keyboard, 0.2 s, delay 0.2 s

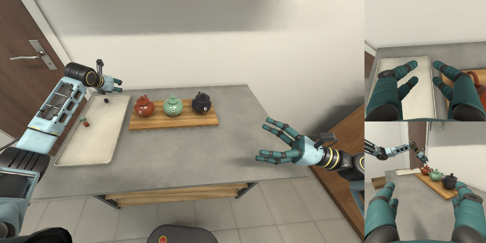R 267 364 252, -88 8 47, 47 -8 88, 112, tips 19 -66 131, 19 66 131, -19 66 131, -19 -66 131. L -336 393 579, 0 70 71, 100 0 -1, 29, tips 19 23 131, 19 -22 131, -19 -22 131, -19 23 131. Base. Camera 529, 0 74 67, 100 0 0

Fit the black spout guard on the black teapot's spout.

L> a31 f18 w12 i1 q2 x1
